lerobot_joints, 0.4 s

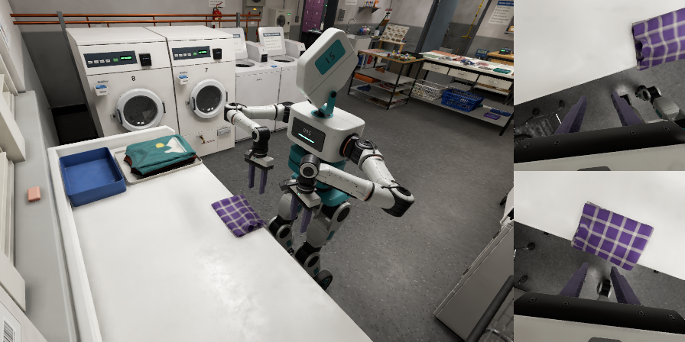R joints 94 18 -85 103 -89 90 74, 415 -2 973, 8 9 -99, 19 -98 -7, 55. L joints 90 58 -75 109 -84 105 42, 424 280 1002, -1 0 -100, -16 -99 0, 61. Torso joints 353. Base. Camera 1005 754 1731, -50 -65 -57, -81 58 6
{"right_j1.pos": 94.3, "right_j2.pos": 18.4, "right_j3.pos": -85.3, "right_j4.pos": 103.3, "right_j5.pos": -88.9, "right_j6.pos": 89.6, "right_j7.pos": 74.4, "right_grip.pos": 43, "left_j1.pos": 90.1, "left_j2.pos": 58.2, "left_j3.pos": -74.6, "left_j4.pos": 108.9, "left_j5.pos": -84.4, "left_j6.pos": 104.7, "left_j7.pos": 42.1, "left_grip.pos": 48, "t1.pos": 353.3, "forward.pos": 0.0, "left.pos": 0.0, "turn_left.pos": 0.0}

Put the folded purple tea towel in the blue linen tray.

{"right_j1.pos": 94.2, "right_j2.pos": 18.4, "right_j3.pos": -85.4, "right_j4.pos": 102.9, "right_j5.pos": -89.0, "right_j6.pos": 89.5, "right_j7.pos": 74.0, "right_grip.pos": 43, "left_j1.pos": 90.0, "left_j2.pos": 58.1, "left_j3.pos": -74.7, "left_j4.pos": 108.5, "left_j5.pos": -84.6, "left_j6.pos": 104.6, "left_j7.pos": 41.9, "left_grip.pos": 48, "t1.pos": 353.3, "forward.pos": -77.3, "left.pos": 0.0, "turn_left.pos": 0.0}
